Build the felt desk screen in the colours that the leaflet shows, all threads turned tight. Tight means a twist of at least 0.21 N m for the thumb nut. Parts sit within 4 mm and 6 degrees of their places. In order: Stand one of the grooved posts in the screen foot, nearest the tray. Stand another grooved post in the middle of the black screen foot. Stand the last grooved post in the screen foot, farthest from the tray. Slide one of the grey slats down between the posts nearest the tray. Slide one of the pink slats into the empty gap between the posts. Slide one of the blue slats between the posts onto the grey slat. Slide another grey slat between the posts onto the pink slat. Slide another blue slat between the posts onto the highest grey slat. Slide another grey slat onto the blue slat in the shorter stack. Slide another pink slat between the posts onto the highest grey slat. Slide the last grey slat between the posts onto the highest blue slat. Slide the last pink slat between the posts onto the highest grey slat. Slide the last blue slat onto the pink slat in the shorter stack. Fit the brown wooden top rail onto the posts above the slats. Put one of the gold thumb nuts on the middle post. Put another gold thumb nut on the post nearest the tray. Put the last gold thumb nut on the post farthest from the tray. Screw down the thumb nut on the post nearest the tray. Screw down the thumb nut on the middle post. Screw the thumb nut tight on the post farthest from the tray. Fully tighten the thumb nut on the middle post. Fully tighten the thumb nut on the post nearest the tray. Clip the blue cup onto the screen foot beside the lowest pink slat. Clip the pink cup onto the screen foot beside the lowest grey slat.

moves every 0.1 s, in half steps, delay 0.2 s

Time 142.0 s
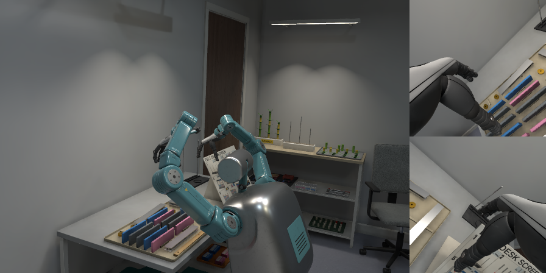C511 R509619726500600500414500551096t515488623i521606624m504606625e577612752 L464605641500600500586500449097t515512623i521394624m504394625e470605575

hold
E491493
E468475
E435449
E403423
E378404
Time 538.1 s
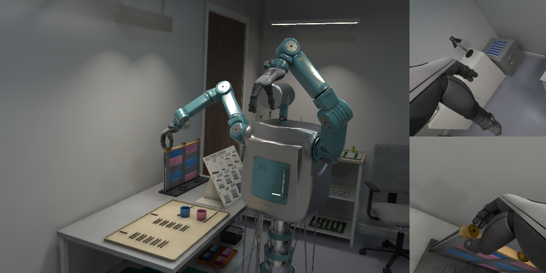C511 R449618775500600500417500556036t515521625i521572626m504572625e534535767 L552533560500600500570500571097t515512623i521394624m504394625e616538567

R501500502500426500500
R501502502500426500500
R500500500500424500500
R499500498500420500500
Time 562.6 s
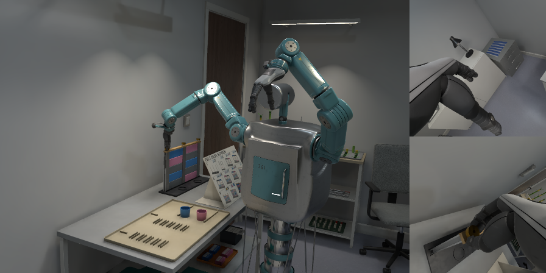C511 R448619775500600500504500600019t512529624i522563626m504562625e512536756 L551533560500600500570500571097t515512623i521394624m504394625e616538567

hold
Rt510521493
Rt507516495i499488496m500495498
Rt502505499i499496499m500498499
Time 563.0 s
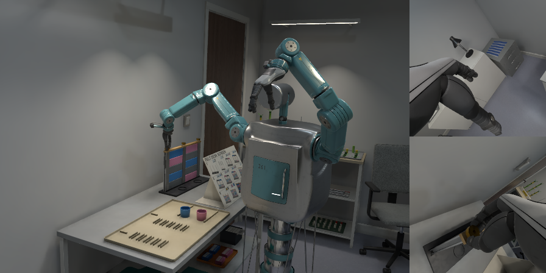C511 R448619775500600500504500600018t513529624i522563626m504562625e512536756 L551533560500600500570500571097t515512623i521394624m504394625e616538567

Rt500499500i500501500m500501500
Rt500499500m501502500
Rt500498500i500502500m501502500
Rt500498500i500502500m500502500
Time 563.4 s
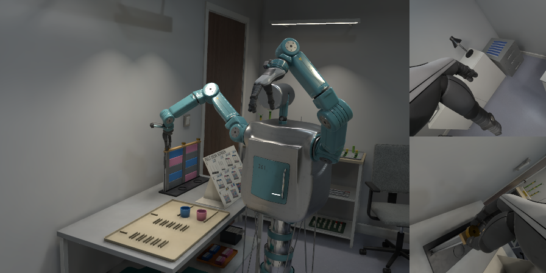C511 R449619775500600500504500600023t512527624i522565626m504564625e512536756 L552533560500600500570500571097t515512623i521394624m504394625e616538567

Rt501494500i500506499m500506500
Rt502490500i499512499m500511500
Rt502493500i499509499
Ri499505500m500506500
Rt501499500
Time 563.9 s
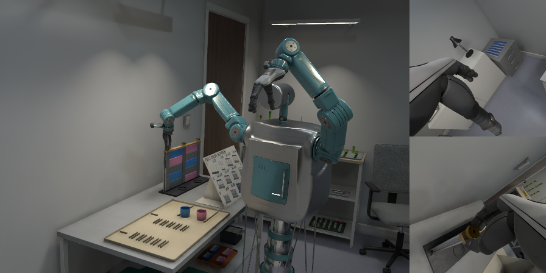C511 R449619774500600500504500600037t514520624i522573625m504572625e512536756 L552533560500600500570500571097t515512623i521394624m504394625e616538567

hold
R500498500
R500490500
R500478500
R500464500
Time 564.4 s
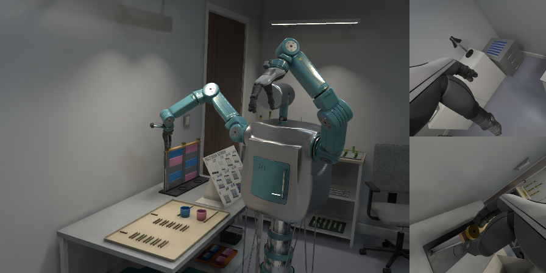C511 R449618775500600500504500600043t515518624i521576625m504575625e512536756 L552533560500600500570500571097t515512623i521394624m504394625e616538567

R500456500
R500460500
R500472500
R500486500
